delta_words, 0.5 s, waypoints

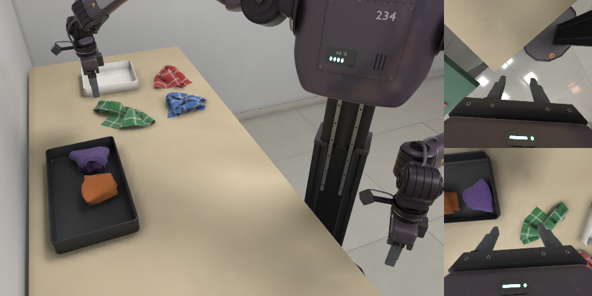R -429 603 1153, 0 100 0, -38 0 92, 84. L 390 712 566, 1 100 0, 39 0 92, 52. Base. Camera 803, 0 60 80, 100 0 0

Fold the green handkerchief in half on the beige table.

R up 2 away 27 ccw 15 close 4 L right 0 B500500500
